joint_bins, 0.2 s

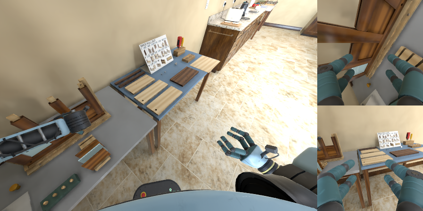R joints -44 120 -57 130 -102 -95 -107, 272 -340 1020, 89 44 -9, 44 -90 -7, 60, tips 19 -38 131, 19 38 131, -19 38 131, -19 -38 131. L joints 68 68 -90 123 27 -98 125, 466 385 983, 41 63 -66, -22 -63 -74, 69, tips 19 43 131, 19 -42 131, -19 -42 131, -19 42 131. Torso joints 768. Base. Camera 128 -12 1463, 63 -10 -77, -16 -99 0

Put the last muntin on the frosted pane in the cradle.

128 128 128 128 128 128 128 138 128 128 128 128 128 128 128 128 128 128 128 128 134 155 149 140 188 130 125 158 128 128 128 128 128 128 128 128 128 128 128 128 128 128 128 128
